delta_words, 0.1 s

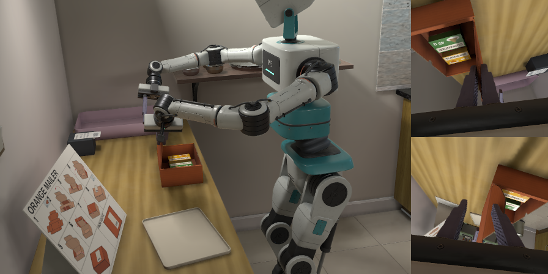R -251 583 1817, -3 69 -72, 97 20 15, 49. L -192 587 1590, -17 71 69, -99 -10 -14, 8. Base. Camera 1554, -2 34 94, 100 5 0

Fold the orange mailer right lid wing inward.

R right 29 down 7 near 13 tipaway 1 tipright 7 open 1 L left 2 near 1 ccw 1 close 3 B500500500
